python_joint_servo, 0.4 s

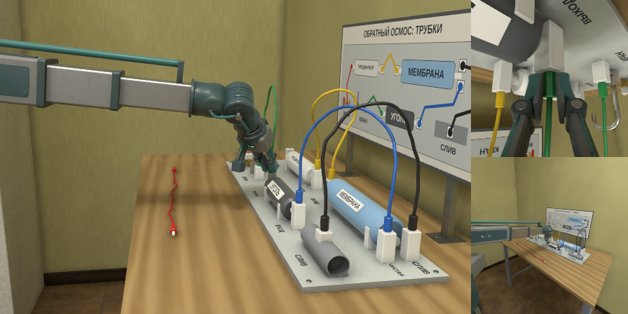R joints 50 84 121 127 37 -61 -66, 650 -539 928, 67 2 -75, -5 100 -2, 13. Torso joints 687. Base. Camera -339 -1092 1209, 81 54 -22, 55 -83 1
arm.servo_j([0.880, 1.459, 0.121, 0.127, 0.648, -1.057, -1.145])
arm.gripper.move(0.013)
torso.move(0.687)
base.move(0.000, 0.000, 0.000)

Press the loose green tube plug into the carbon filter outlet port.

arm.servo_j([0.881, 1.461, 0.121, 0.128, 0.643, -1.062, -1.143])
arm.gripper.move(0.024)
